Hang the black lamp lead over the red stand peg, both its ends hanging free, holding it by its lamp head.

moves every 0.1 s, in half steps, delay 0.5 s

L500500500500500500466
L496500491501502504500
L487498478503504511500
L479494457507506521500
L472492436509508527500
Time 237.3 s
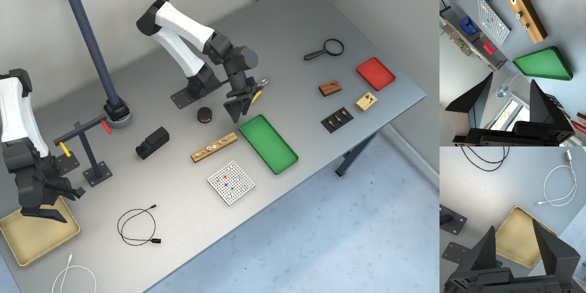C563 R412823353521595475489477403075 L542824436537565433541553574075

L462496417516508533500
L452498400521506537500
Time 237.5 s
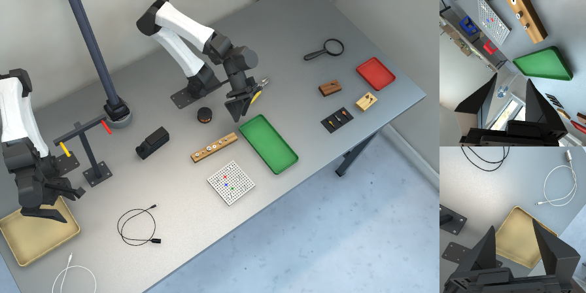C563 R412823353521595475489477403075 L541824436536565433541553574048

L446504392526502536500
L440506384527500532500
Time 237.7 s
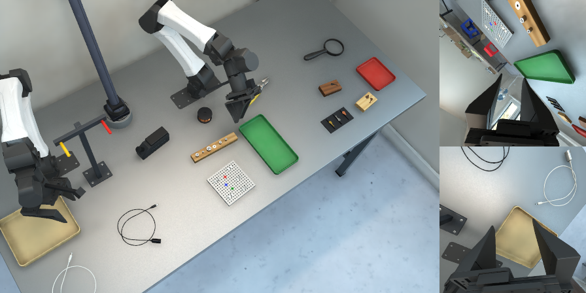C563 R412823353521595475489477403075 L539823432530569434539555574041

L436508383526498528500
L435508379524498525500
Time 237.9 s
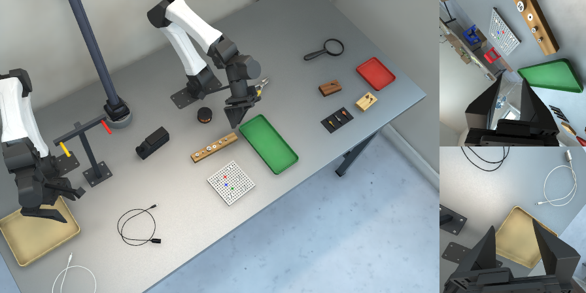C563 R412823353521595475489477403075 L537823426522572435537556574041

L432514382521496520500
L429516386520494518500
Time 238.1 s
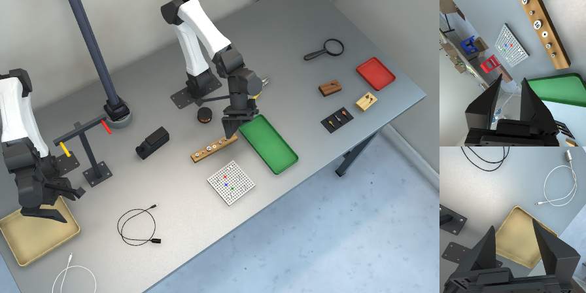C563 R412823353521595475489477403075 L530822414508581442531553579041

L426520389519492515500
L431522396517492513500
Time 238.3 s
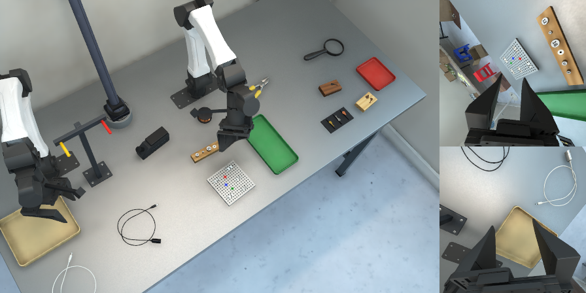C563 R412823353521595475489477403075 L524823402500586449525549583041

L432524405515492512500
L436524414511492511500
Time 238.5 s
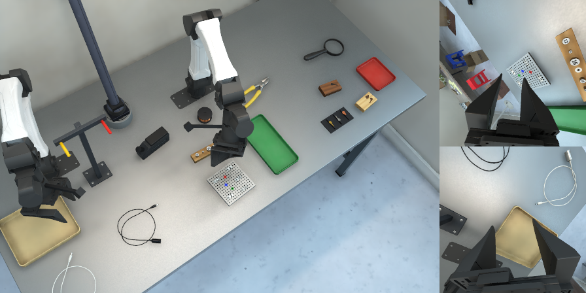C563 R412823353521595475489477403075 L518823391494589456521545587041

L440526424510490509500
L446526432509492506500
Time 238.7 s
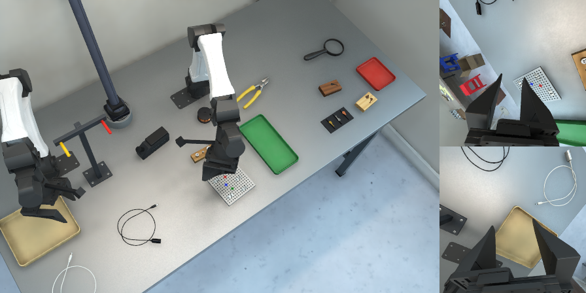C563 R412823353521595475489477403075 L512824382491591460518541589041

L451526437507492506500
L455526444507492506500
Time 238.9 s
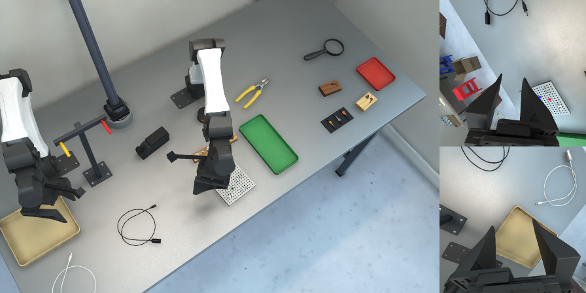C563 R412823353521595475489477403075 L504826370487593465512536592041

L459526452505492505500
L464524457503492505500
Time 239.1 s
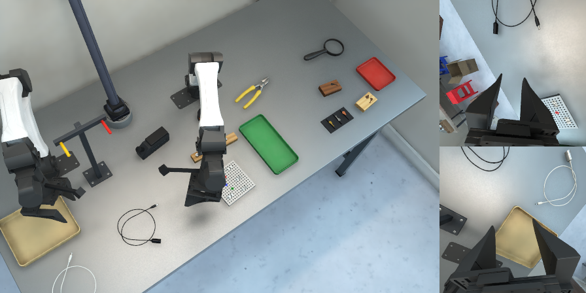C563 R412823353521595475489477403075 L498828362485593467508534594041

L470522465503494505500
L474520466501494504500
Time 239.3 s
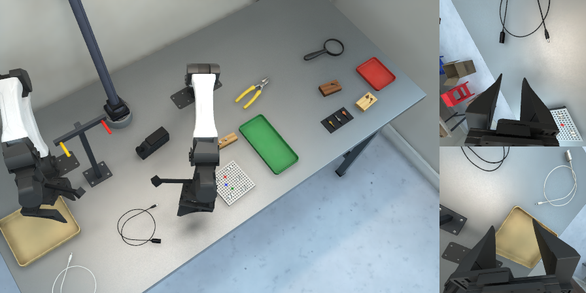C563 R412823353521595475489477403075 L494830356484594469505532595041

L477518471501494504500
L478518475
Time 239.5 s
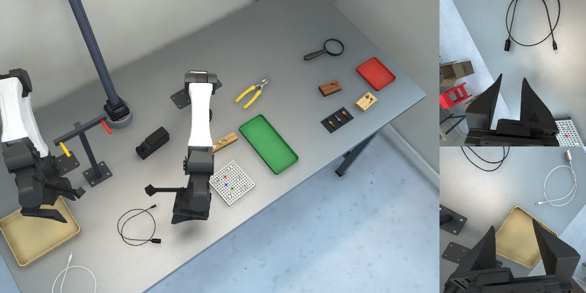C563 R412823353521595475489477403075 L490832352483594470502531595041

L479514478499496502500
L482512483499496502500
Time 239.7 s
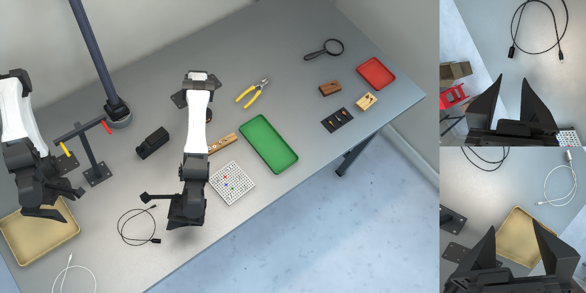C563 R412823353521595475489477403075 L486834347482594470499530595041

L485512486
L490512485499498502500
